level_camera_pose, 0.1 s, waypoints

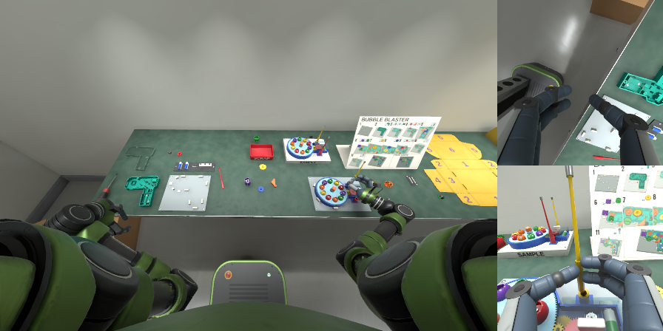R 546 728 447, -6 19 98, 100 -1 6, 1, tips 0 -9 129, 12 9 131, -12 9 131. L -482 651 191, 0 100 0, -34 0 94, 25, tips 0 22 146, 12 -21 147, -12 -21 147. Base. Head 0 54. Camera 1565, 0 81 58, 100 0 0
R636682362494519598600499506001t500500500i500500500m500500500 L380663298500600500466500594025t500500500i500500500m500500500 B500500500 E500500

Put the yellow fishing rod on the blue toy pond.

R637684362494519598600499506000t500503499i500494496m500494496 L379663298500600500466500594025 E499499
